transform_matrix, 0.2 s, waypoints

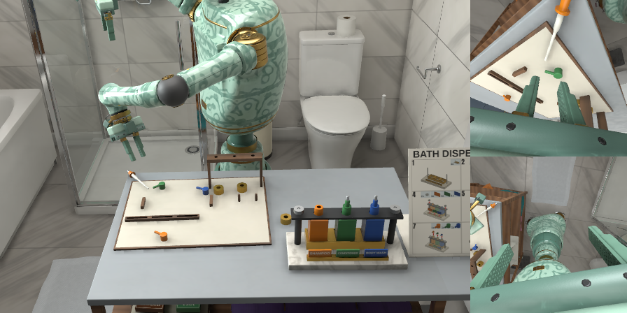R 443 -119 438, 0 0 -100, 0 -100 0, 110. L 456 212 115, -18 46 -87, -94 -35 1, 28. Base. Camera 668 1741 1032, -29 -80 -53, -93 36 -3
right matrix: 1.000 0.001 -0.004 0.443 0.001 -1.000 -0.001 -0.119 -0.004 0.001 -1.000 0.438; gripper: 0.110
left matrix: 0.299 -0.938 -0.175 0.456 -0.818 -0.347 0.460 0.212 -0.492 0.006 -0.871 0.115; gripper: 0.028
base: 0.000 0.000 0.000

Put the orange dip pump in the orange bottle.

left matrix: 0.263 -0.953 -0.154 0.475 -0.828 -0.305 0.471 0.164 -0.495 0.004 -0.869 0.101
